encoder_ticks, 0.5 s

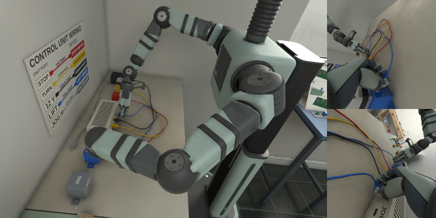R joints 104 15 16 87 -22 -17 -104, 501 -82 36, 20 6 -98, -12 99 4, 9, tips 13 29 104, 20 49 105, 5 52 106, -8 36 47. L joints 63 44 106 78 58 -16 -164, 504 167 36, 21 -7 -98, 17 99 -3, 9, tips 13 -29 104, 20 -49 105, 5 -52 105, -8 -37 46. Torso joints 776. Base. Camera 338 645 660, -3 -79 -61, -99 -5 11
3231,2219,2235,3042,1792,1850,865,9,13,29,104,20,49,105,5,52,106,-8,36,47,2763,2552,3249,2940,2712,1871,183,9,13,-29,104,20,-49,105,5,-52,105,-8,-37,46,776,0,0,2048

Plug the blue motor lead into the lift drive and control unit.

3224,2214,2240,3023,1794,1840,872,0,14,43,99,19,44,103,5,43,102,-8,36,47,2793,2547,3201,2924,2685,1848,192,0,15,-44,98,18,-41,102,5,-42,101,-8,-37,46,777,0,0,2048
